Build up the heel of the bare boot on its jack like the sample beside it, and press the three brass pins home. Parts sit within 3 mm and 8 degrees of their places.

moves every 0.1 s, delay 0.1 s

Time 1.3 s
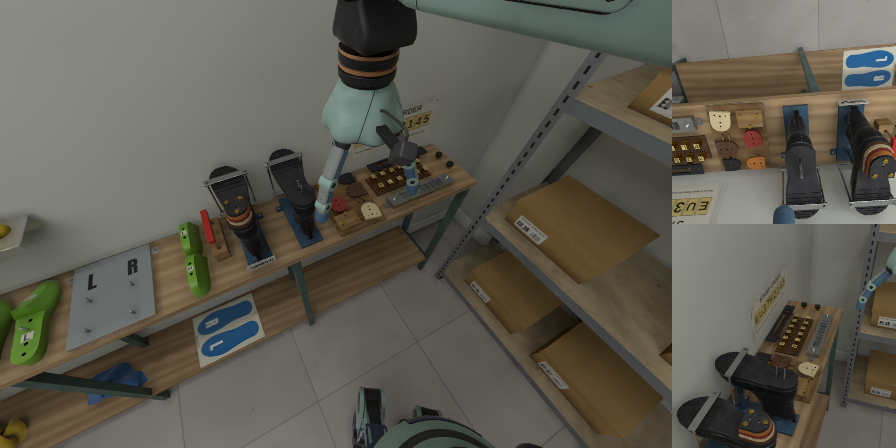C553 R509569323500600500401500514142t500418647i571541647m429541647e551507246

hold
B503502500
B509506500
B518513500
B527519500
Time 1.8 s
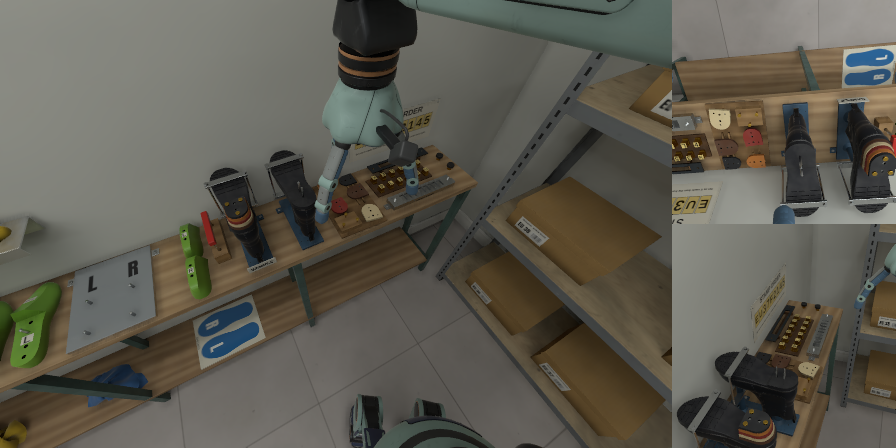C553 R508569323500600500401500514142t500418647i571541647m429541647e551507246

B535525500
B541529499
B546532499
B549534500
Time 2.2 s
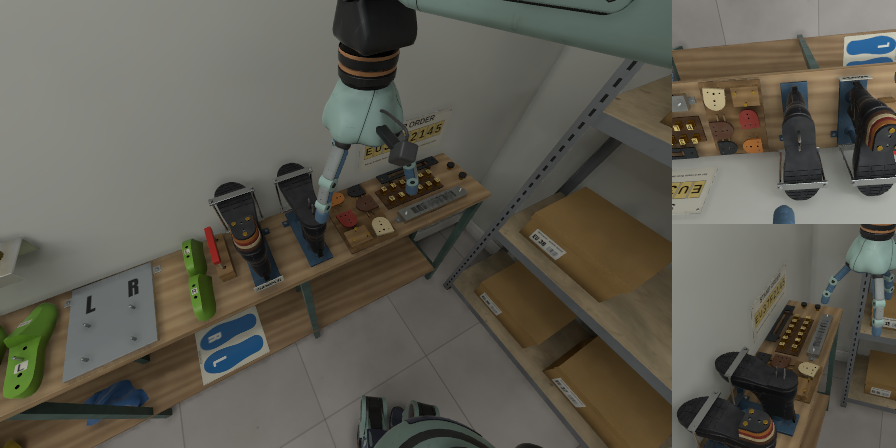C553 R508569323500600500401500514142t500418647i571541647m429541647e552507244

B550535500
B549535500
B547533500
B543530500
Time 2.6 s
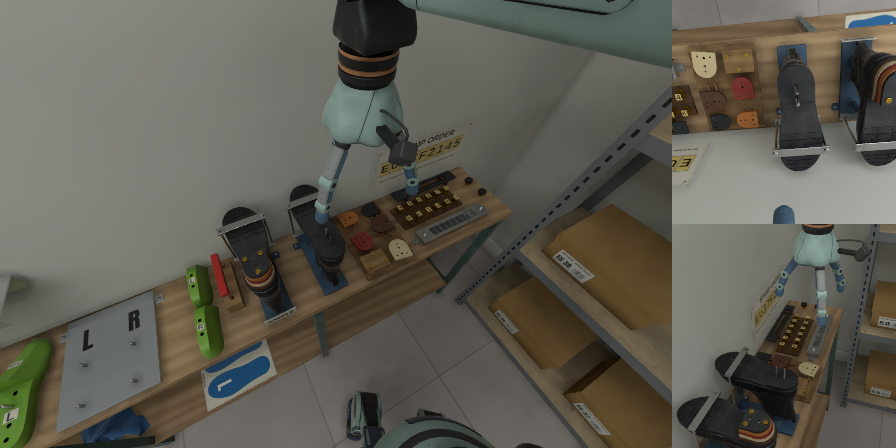C553 R509569323500600500401500514142t500418647i571541647m429541647e552507243

B537525499
B530521499
B522515500
B513509500
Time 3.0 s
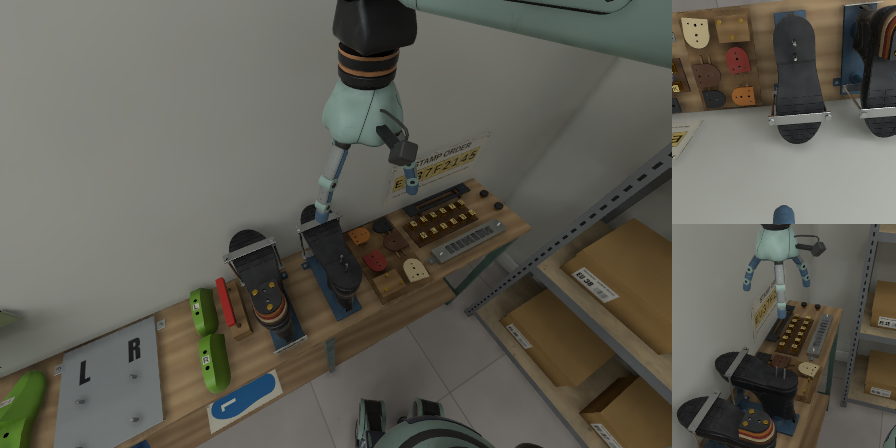C553 R509569322500600500401500514142t500418647i571541647m429541647e551507245

hold
hold
hold
hold
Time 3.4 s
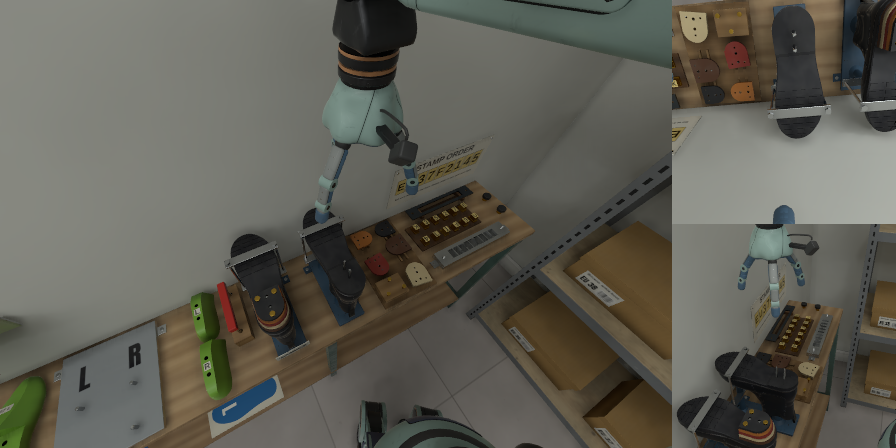C553 R508569323500600500401500514142t500418647i571541647m429541647e551507247

hold
hold
hold
R504506503t500502500i498499500m502499500
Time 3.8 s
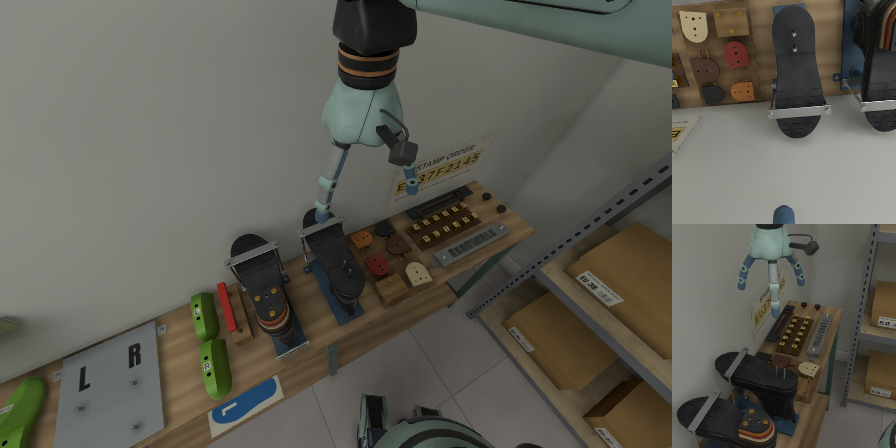C553 R509569323500600500401500514142t500418647i571541647m429541647e551507246

R508515507500501500500t500512500i490494500m510494500
R515527513500505500500
R521537519500510500500t500510500i491495500m509495500
R525544522500514500500t500507499i491495499m509495499
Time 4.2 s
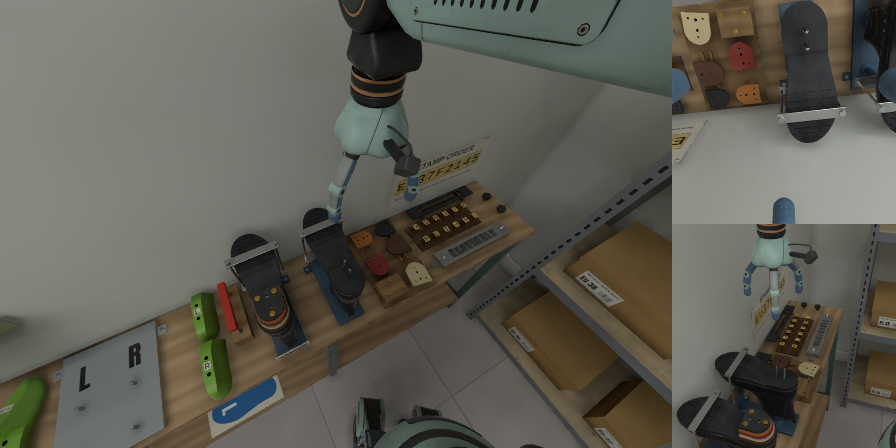C553 R513578327500600500402500519126t500429647i561535647m439535647e551507247

R526547523500517500500t500506500i491495500m509495500
R526547523500518500500t500505500i491495500m509495500
R526547523501518499500t500506500i490494500m510494500
R527548524501518499500t500507500i490494500m510494500
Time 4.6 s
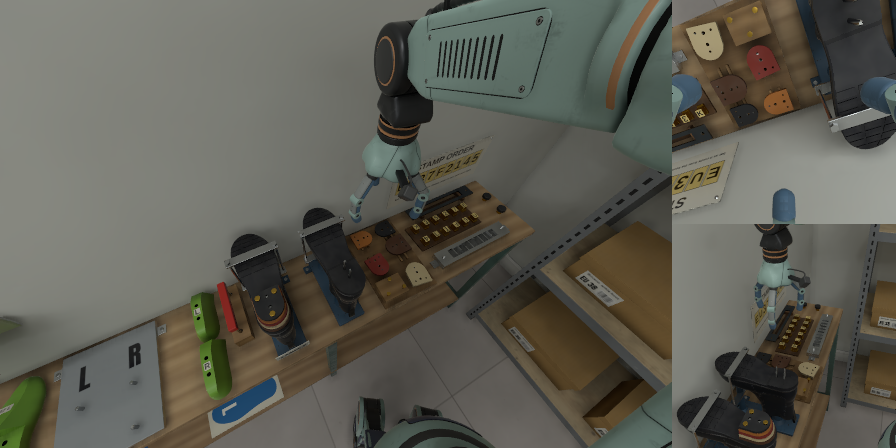C553 R526600338500600499411500546104t500437647i550529647m450529647e549511258

R527547524501517499500t500508500i490494500m510494500
R526547523500517500500t500508500i496498500m504498500
R526547523501518500500t500508500i496498500m504498500
R526548524501518499500t500508500
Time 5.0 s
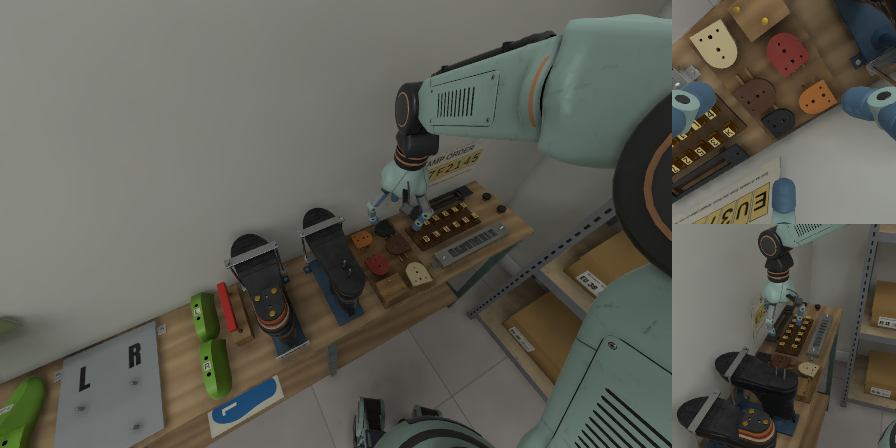C553 R536619347500600499424500565086t500445647i542524647m458524647e550515269

R525548523501518499500t500499500i495497499m506497499
R524549523501518500500t500511499i481489496m519489496
R522550523501518500500t500504499i495497499m505497499
R516553522500518500500t500515498i489493498m511494498
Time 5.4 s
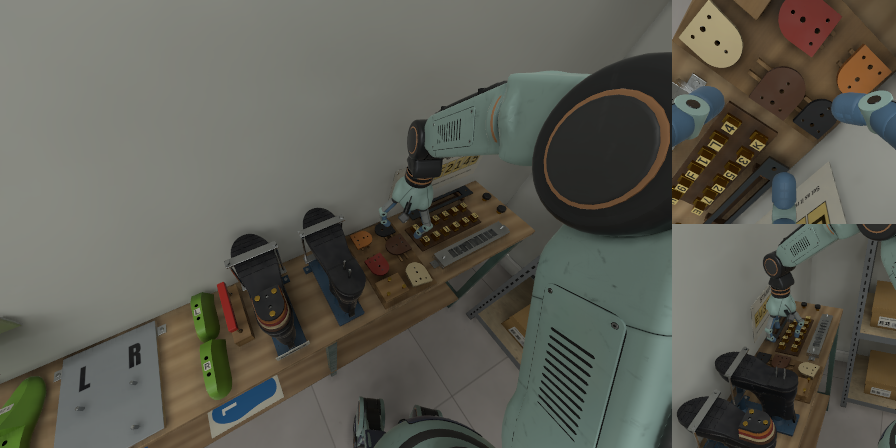C553 R547640356500600499445500583065t500453647i532519645m468519645e552525284

R509553519500517499500t500498500i510506502m489506502
R502552515501514499500
R497547511501509500500
R497537506501504500500i505503500
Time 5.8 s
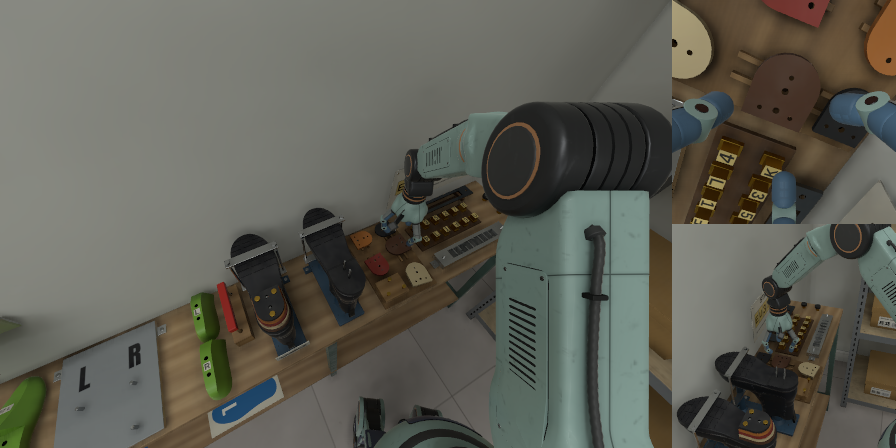C553 R550665364500600499466501594075t500454646i538522647m461522647e553542301

R498525502
R499512500
hold
hold
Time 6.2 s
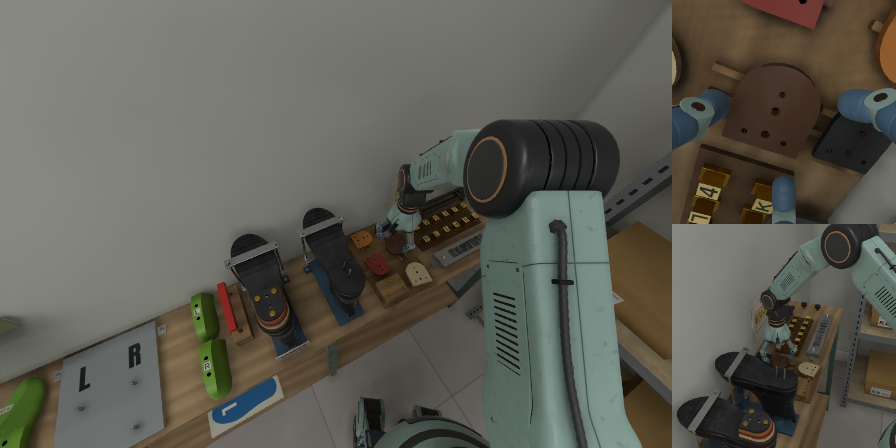C553 R550672365500600500467500594078t500453646i540523646m459523647e553546304

hold
R502507499
R504514499500501500500
R504514499
R502511500
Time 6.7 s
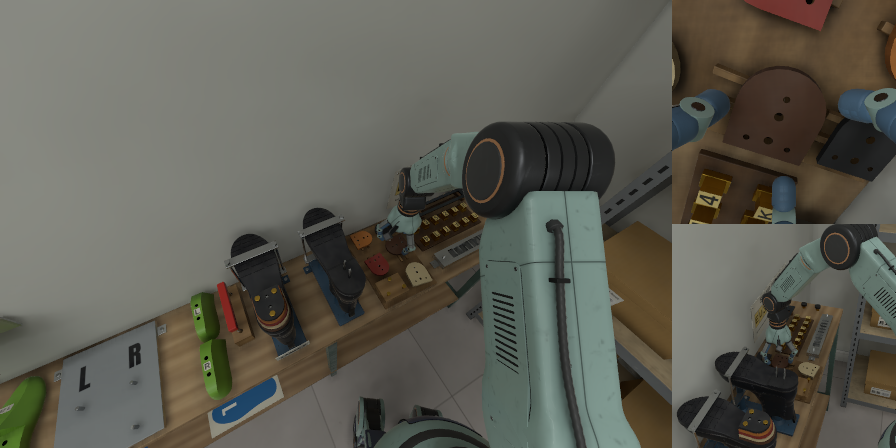C553 R550674364500600499467501595078t500453646i540523646m459523647e553548305

R500509500
R499507500t500505500i496497500m504498500
R500504500
R500502500i496497500m504498500
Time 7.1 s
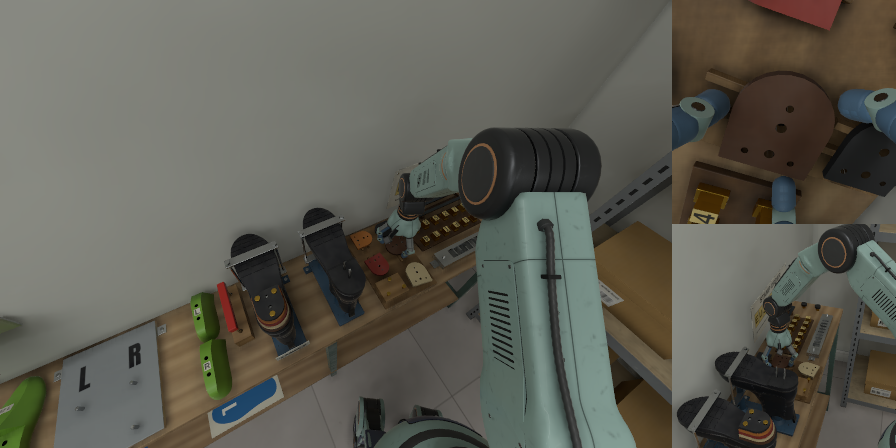C553 R551679364500600500468501595074t500455646i539523646m461523647e553551307

Rt500504500i496498500m504497500
Rt500502500
Rt500505500i492496499m508496499
R500499500t500505499
R500492499
R500482499501499500500
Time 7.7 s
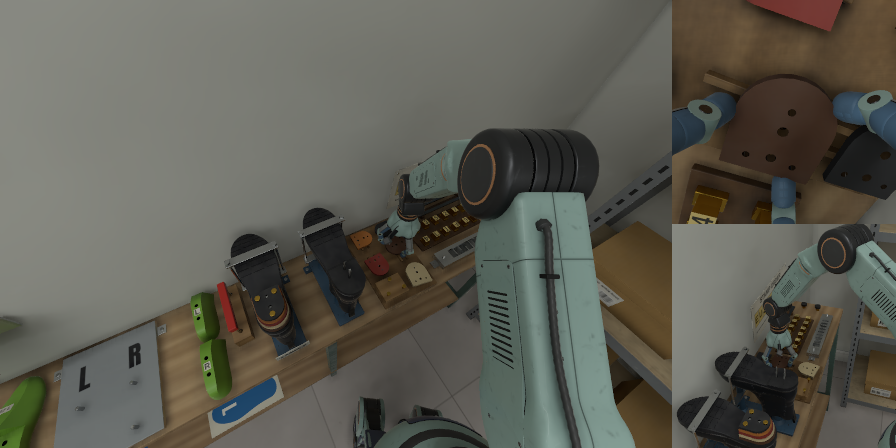C553 R551678364500600500468501595069t500458647i537521647m463521647e553550306

R498465498501496500500
R496451496500491500500
R493443492499480500500
R491443489499471500500
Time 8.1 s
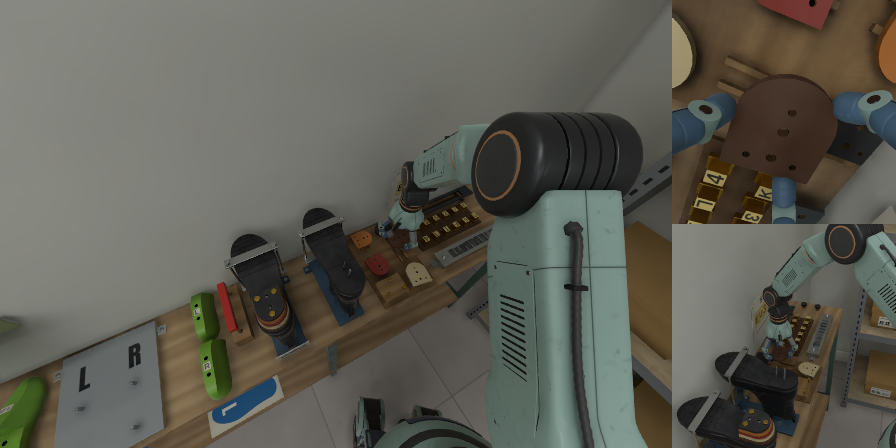C553 R550662363500600501458499591069t500458646i537521647m463521647e553538297

R490442488499467500500
R489441488500465500500
R487444483499465500500
R484447477499466500500
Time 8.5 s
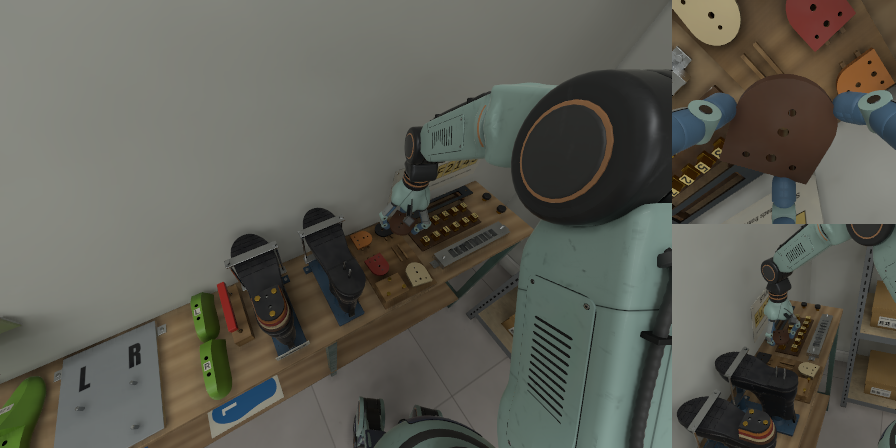C553 R545637358500600501420500559069t500458646i537521647m463521647e551524283

R480456469499466500500
R477467460499466500500
R474480452500465500500
R472491449499466500500
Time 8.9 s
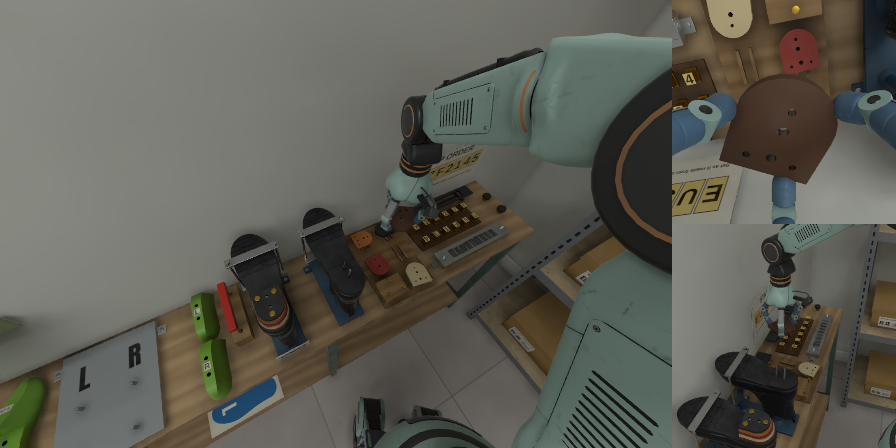C553 R538620346500600500402500519069t500458646i537521647m463521647e550516270

R474498451499471500500i493495498
R477501456499476500500
R483501467499485501500
R488501478499494501500
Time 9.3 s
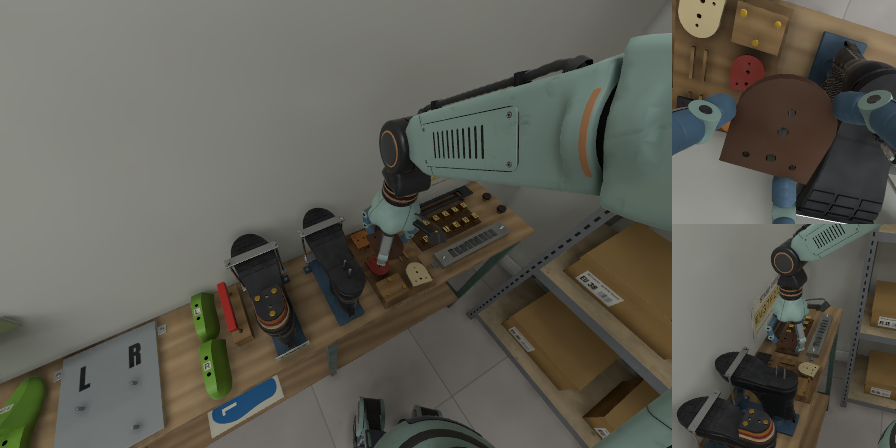C553 R526618323501600501404501471069t500458646i537521646m463521647e551509252

R494501489
R498501497
hold
hold
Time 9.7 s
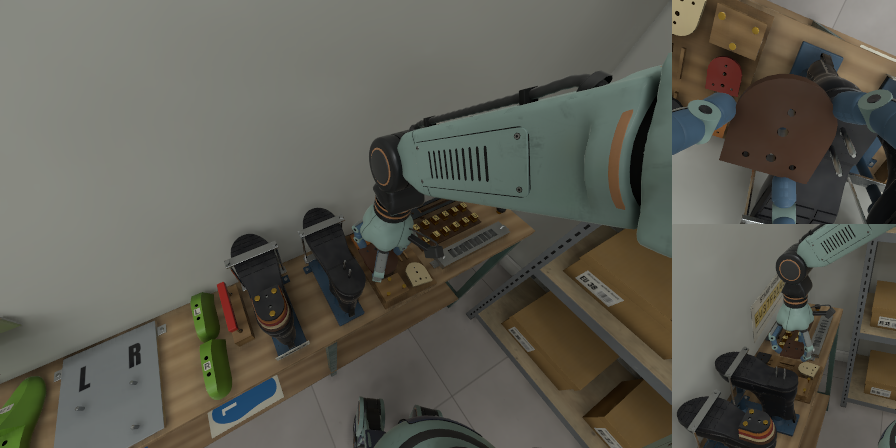C553 R523618318500600500405500469069t500458646i537521646m463521647e551508250

R491500498
R482500495
R477500493500500499500
R475500493
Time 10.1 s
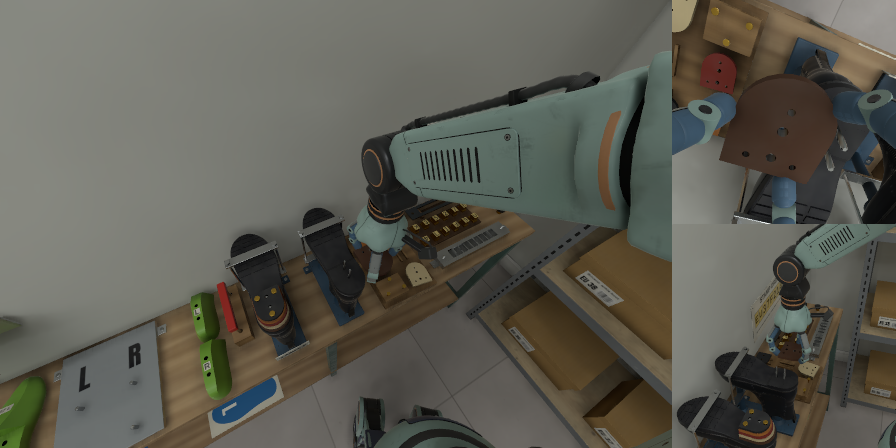C553 R518618317500600500405500469069t500458646i537521646m463521647e550508251

R477501494
R480502494
R485503495501500500500
R490503497
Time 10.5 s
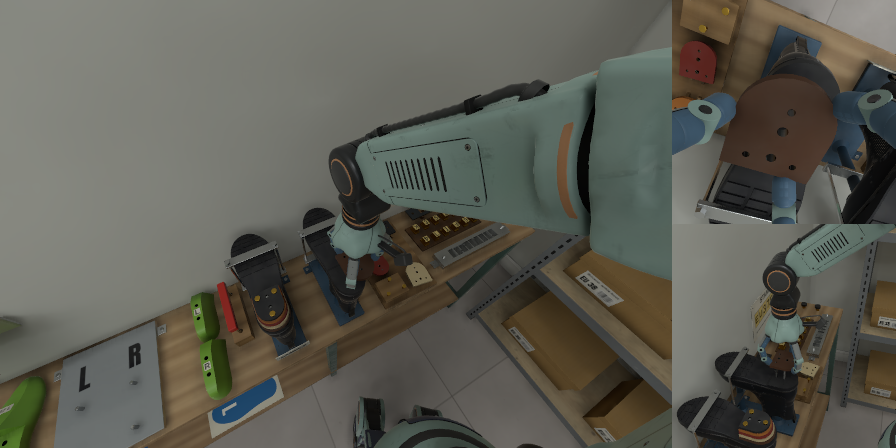C553 R509619314501600500405501469069t500458646i537521646m463521647e547509252

R495504499
R498505500
R499506500
R500505500
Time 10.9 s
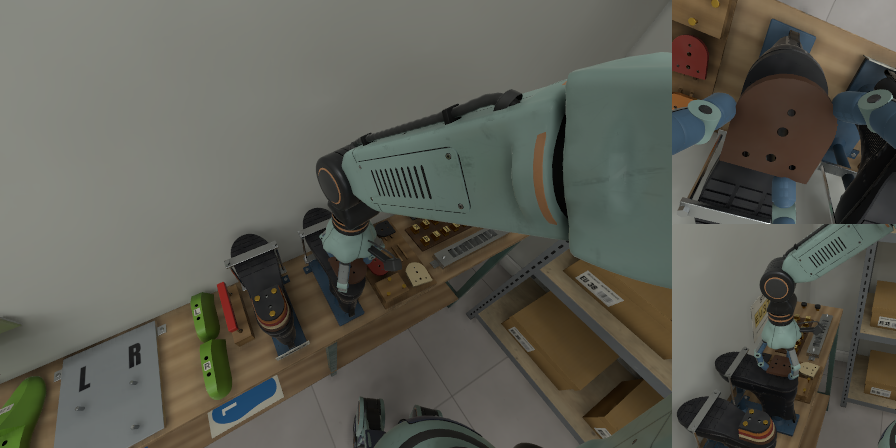C553 R507621314501600501405501469069t500458646i537521646m463521647e546509253

R500503500
hold
hold
hold
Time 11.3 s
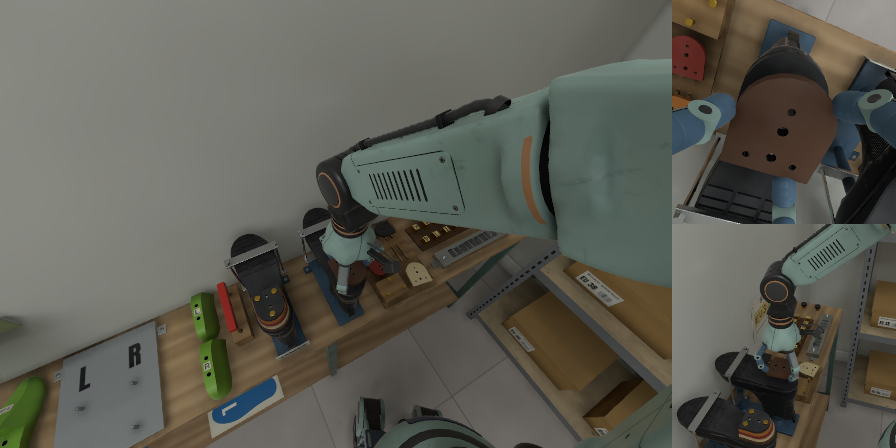C553 R507622314501600501405501469069t500458646i537521646m464521647e546509253

R500508500
R500515500
R500517500
R500515500
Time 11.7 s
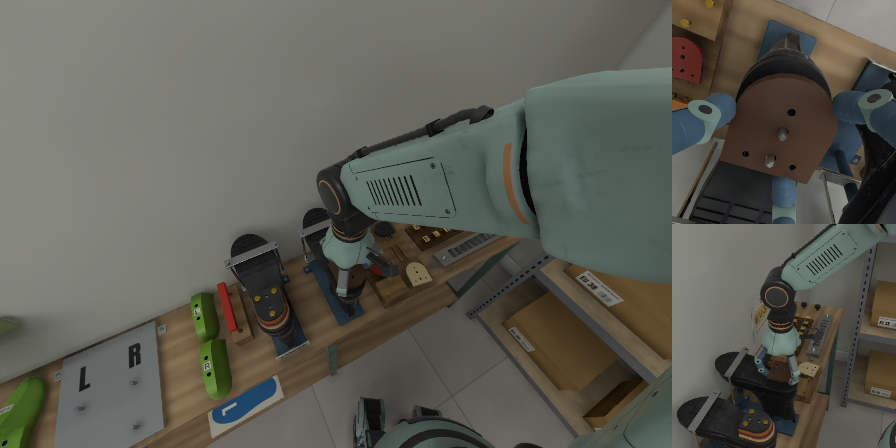C553 R507626314501600501405501469069t500458646i537521646m464521647e545510255

R501511500
R501506500t500504500i495497500m504498499
Rt500501500i498499500m501499500
Rt500499500i501501500m499500501
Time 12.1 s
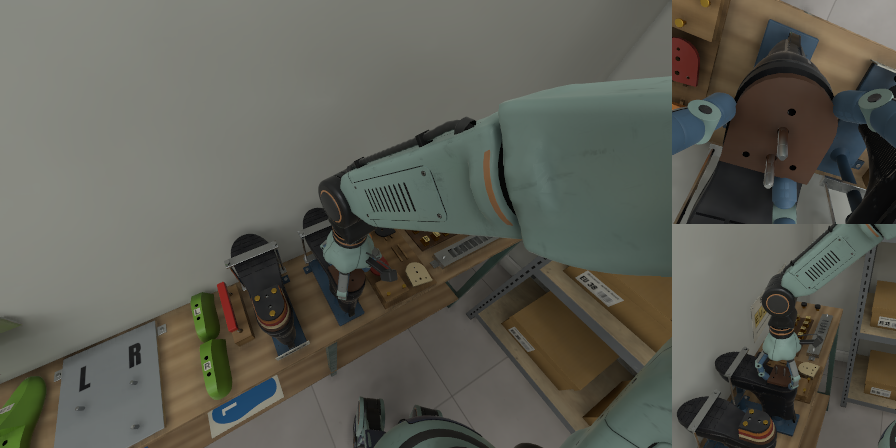C553 R507630314500600502405501469069t500458646i538521646m464521646e544511257

Rt500497500i502502500m497501501
Rt500497500i503502500m496502501
Ri502501500
Ri501500500
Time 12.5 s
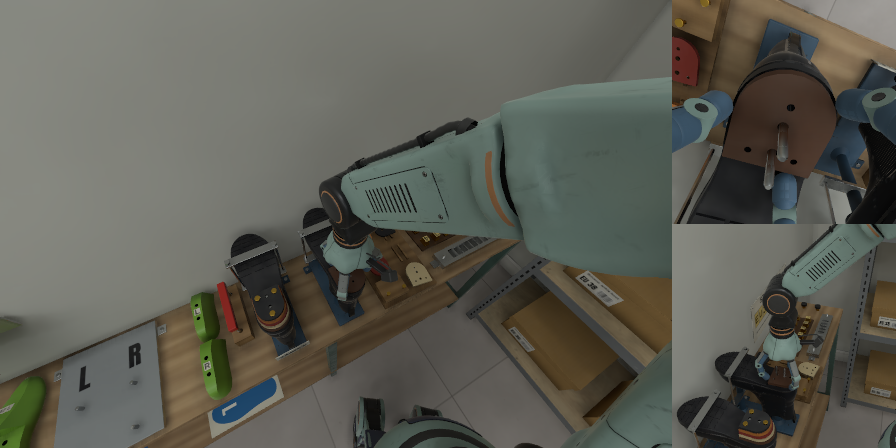C553 R507630314500600502405501469073t500455647i540522646m463522646e544511257

Rm496502501
R499501500m495502501
R499494500
R500484501t500501500i499500500m498501501
R505470502i498500500
R512463505499499500500
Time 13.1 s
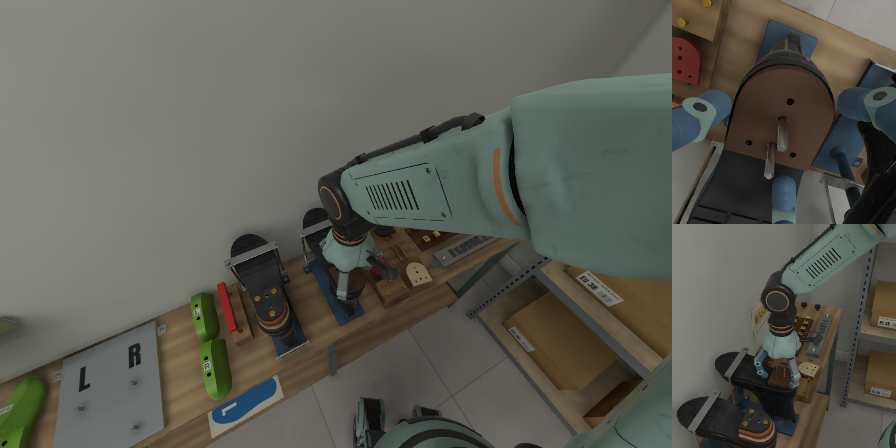C553 R507625314501600501405501469076t500455647i541522646m460523647e546509253

R527475511499496500500
R541493518500493500500
R547501522500492500500
R548502522500491500500
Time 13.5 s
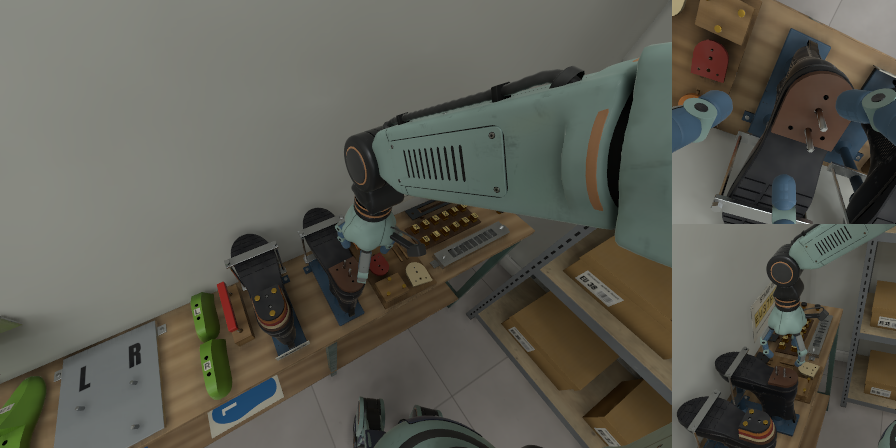C553 R518616319500600501407500464075t500455647i539522646m461523647e550508251

R548505521500489499500
R547510520500489499500
R544518520500490499500
R541526518500490499500
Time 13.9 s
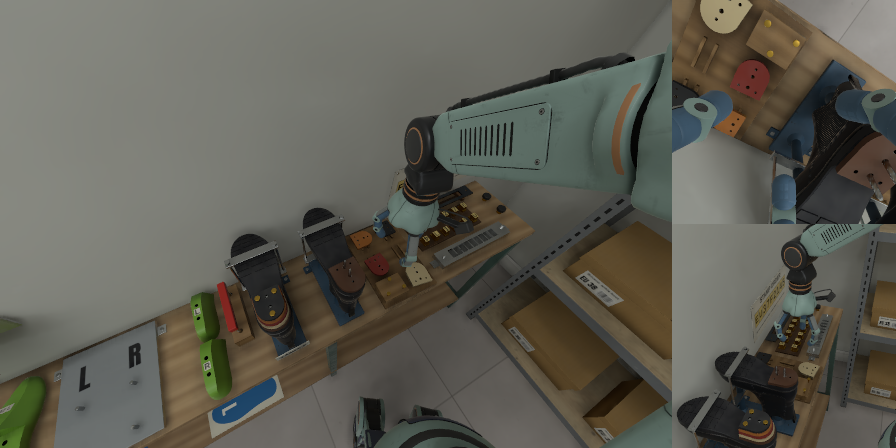C553 R541619329500600500414500449075t500455647i539522646m461523647e553510257

R535535516500489499500
R528542513501489499500
R521548510501490500500
R516551507501490500500
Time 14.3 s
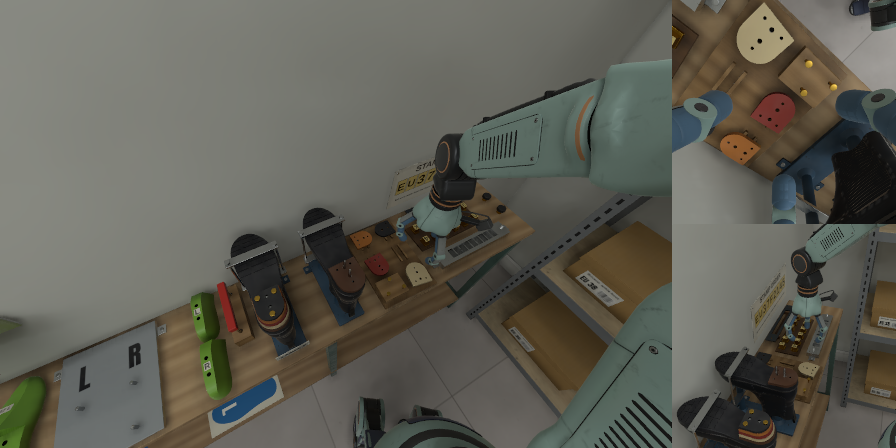C553 R555635335500600500423500436074t500455647i539522646m461523647e556516271

R513551505500489499500
R512551505500490499500
R510550505501492500500
R508546504501494500500
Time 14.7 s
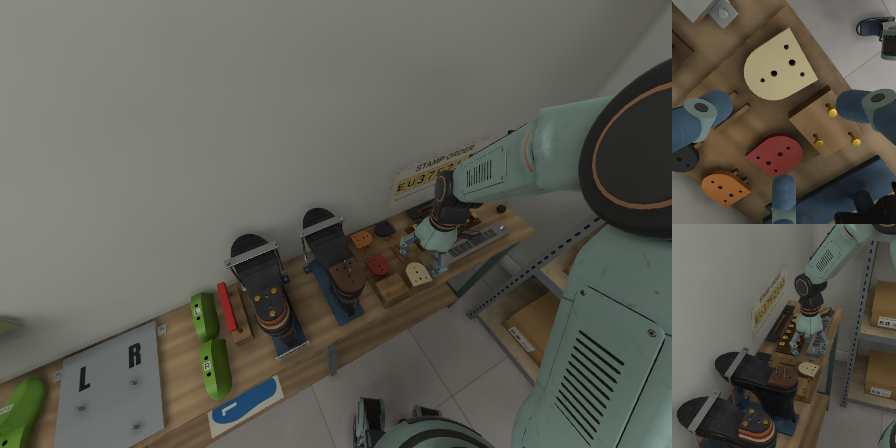C553 R561657337500600499434499425074t500455647i539522646m461523647e558527286

R505536502500496500500
R502525500
R500512500
hold
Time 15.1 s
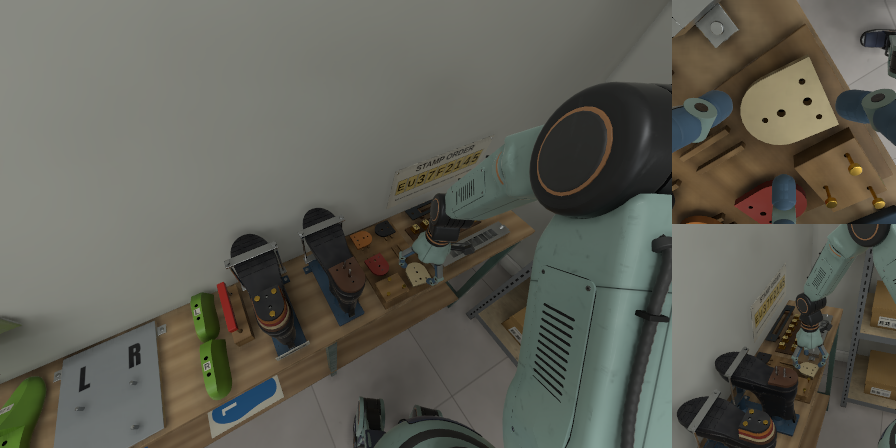C553 R563671338500600499438499422074t500455647i539522646m461523647e560534293

R500500500
hold
R500501500
R500507499
R500513498500499500500
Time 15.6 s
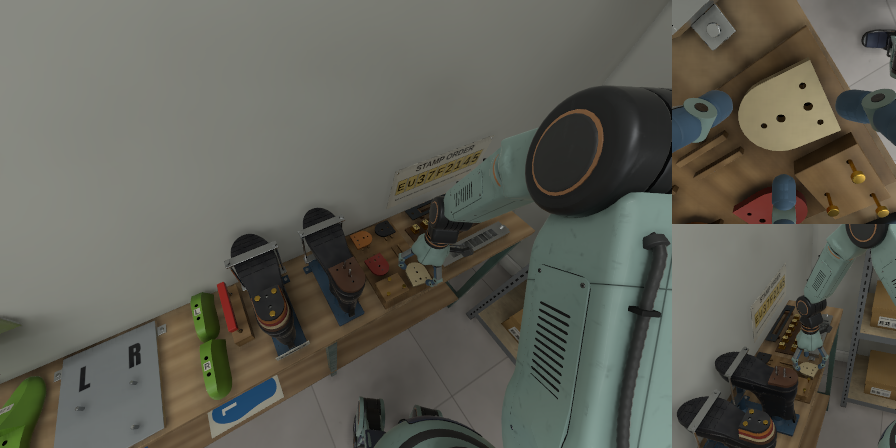C553 R563672338500600500437500422074t500455647i539522646m461523647e560534294

R500513499
R500511500
R500509500
R500508499t500505500i496498500m505497499
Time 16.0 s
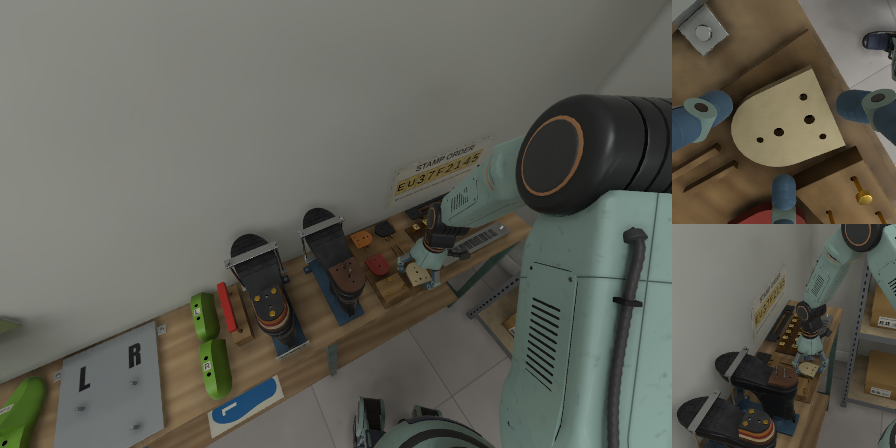C553 R563677338500600500438499421074t500455647i539522646m461523647e560537296

R500504500
Rt500505500i496498500
Rt500505500i496498500m504498500
Rt500501500i499499500m500500501
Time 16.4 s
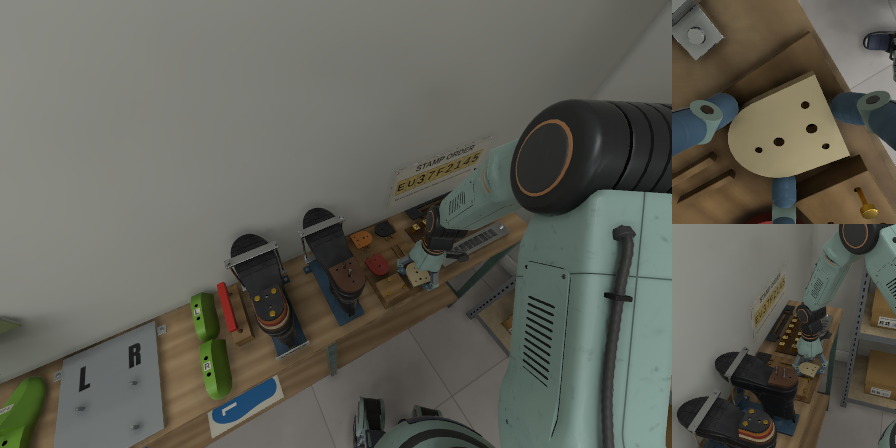C553 R563679338500600500438499421066t500460647i536521647m465521646e560538298

Rt500503499i495497499m505497499
R500499500t500505498i493495498m508495498
R500491500t500506499
R500481500500501500500i493496499
R498466499501507500500t500506499
